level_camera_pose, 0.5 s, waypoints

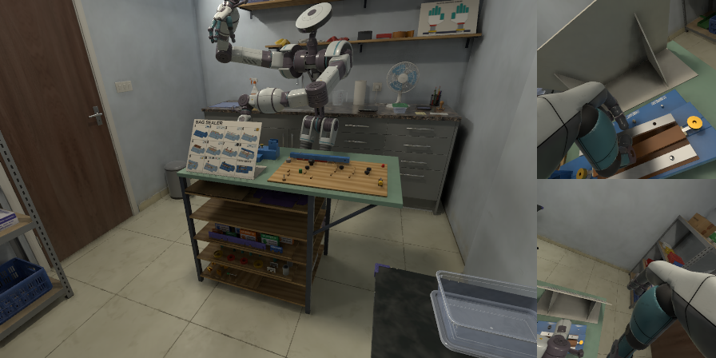R -245 -98 1715, 0 100 0, -63 0 -78, 119, tips 21 -14 152, 30 130 154, 6 130 155. L -183 482 1627, 4 100 7, 24 -7 97, 3, tips 24 -40 134, 28 -70 136, 9 -56 78. Base. Camera 1395, -2 41 91, 100 4 0
R439475679500600500437500422119t500500500i500500500m500500500 L454621657504600507524493597003t500500500i500500500m500500500 B500500500

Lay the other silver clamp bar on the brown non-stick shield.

L454622657503600507524493597000t501491496i501509495
